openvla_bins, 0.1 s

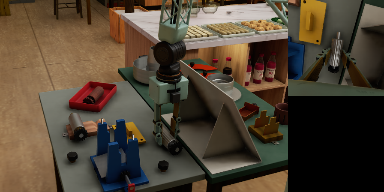R 84 153 1359, -1 90 43, 91 -17 38, 46. Base. Camera 756, 1 -90 -43

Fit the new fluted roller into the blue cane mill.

128 121 124 128 128 128 48 128 128 128
